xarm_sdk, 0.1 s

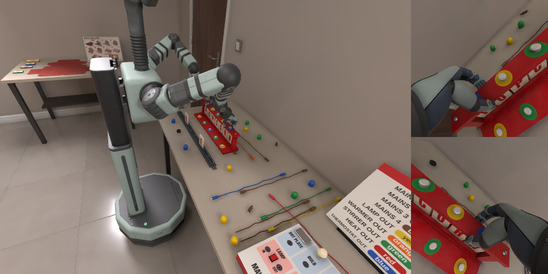R 483 -135 120, 1 19 -98, 100 0 0, 35, tips 12 13 104, 19 61 105, 5 61 105, -8 36 47. L 490 123 124, 1 -15 -99, -100 1 -1, 34, tips 13 -9 105, 20 -56 105, 5 -56 105, -9 -36 47. Base. Camera -52 -903 714, 36 71 -60, 91 -41 7
right.set_servo_cartesian([483.5, -135.4, 120.4, 179.7, -10.9, 89.8])
right.set_gripper_position(365)
right.move_thumb(11.9, 13.5, 104.5)
right.move_index(19.0, 60.7, 105.3)
right.move_middle(4.7, 60.6, 104.5)
right.move_ring(-8.3, 36.5, 46.9)
left.set_servo_cartesian([490.2, 122.6, 123.7, -179.6, -8.7, -90.6])
left.set_gripper_position(363)
left.move_thumb(13.0, -8.8, 104.6)
left.move_index(20.5, -55.8, 105.2)
left.move_middle(5.4, -55.9, 105.0)
left.move_ring(-8.6, -35.7, 47.2)
base.move(0.0, 0.0, 0.0)

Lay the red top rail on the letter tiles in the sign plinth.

right.set_servo_cartesian([484.0, -134.8, 113.7, 179.7, -10.8, 89.8])
right.set_gripper_position(207)
right.move_thumb(13.3, 36.5, 99.5)
right.move_index(19.0, 50.5, 102.4)
right.move_middle(4.6, 49.9, 101.3)
right.move_ring(-8.2, 36.1, 46.9)
left.set_servo_cartesian([491.4, 122.6, 116.9, -179.6, -8.6, -90.6])
left.set_gripper_position(205)
left.move_thumb(14.5, -32.4, 101.0)
left.move_index(18.1, -43.9, 102.3)
left.move_middle(4.9, -45.5, 101.3)
left.move_ring(-8.6, -35.4, 47.9)
base.move(-0.1, 0.0, 0.0)
